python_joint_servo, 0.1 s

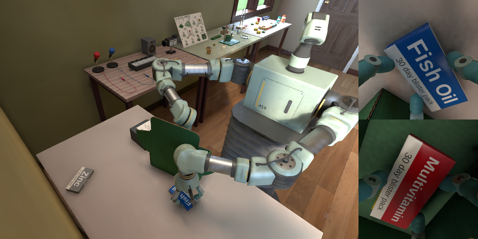R joints 91 47 -105 120 -124 92 29, 421 -214 41, 0 0 -100, -96 -29 0, 62, tips 0 -46 147, 30 17 146, -31 18 146. L joints 81 -5 -91 58 -128 105 27, 537 -76 21, -7 0 -100, 100 -4 -7, 64, tips 0 44 146, 31 -21 146, -31 -20 146. Torso joints 321. Base. Camera 883 187 763, -56 -53 -64, -71 71 4
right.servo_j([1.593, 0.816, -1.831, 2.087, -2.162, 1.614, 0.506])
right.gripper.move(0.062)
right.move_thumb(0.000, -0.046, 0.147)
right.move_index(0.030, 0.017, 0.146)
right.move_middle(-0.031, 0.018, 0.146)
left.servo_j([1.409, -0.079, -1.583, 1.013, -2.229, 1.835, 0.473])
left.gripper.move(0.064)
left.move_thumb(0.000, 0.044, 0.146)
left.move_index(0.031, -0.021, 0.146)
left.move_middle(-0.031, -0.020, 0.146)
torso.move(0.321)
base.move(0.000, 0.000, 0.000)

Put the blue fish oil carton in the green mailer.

right.servo_j([1.591, 0.815, -1.832, 2.083, -2.163, 1.611, 0.505])
right.gripper.move(0.047)
right.move_thumb(0.000, -0.040, 0.146)
right.move_index(0.029, 0.014, 0.145)
right.move_middle(-0.029, 0.014, 0.145)
left.servo_j([1.406, -0.081, -1.585, 1.006, -2.227, 1.835, 0.469])
left.gripper.move(0.048)
left.move_thumb(0.000, 0.034, 0.145)
left.move_index(0.023, -0.013, 0.144)
left.move_middle(-0.022, -0.012, 0.144)
